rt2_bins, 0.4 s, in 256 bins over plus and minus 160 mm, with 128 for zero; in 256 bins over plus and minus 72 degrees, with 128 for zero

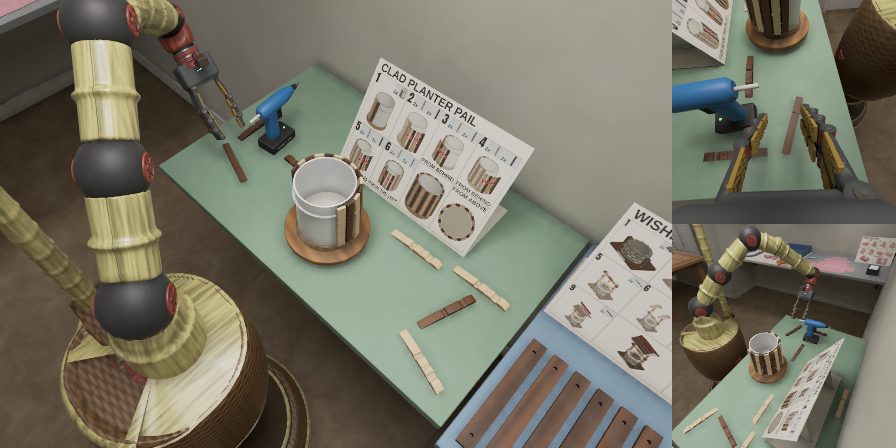R 475 344 113, -3 -63 -78, -100 4 0, 54. Base. Camera 23 -472 1001, 40 38 -83, 69 -72 0

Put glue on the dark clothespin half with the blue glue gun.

0 195 150 141 99 129 138 100 128 128 128
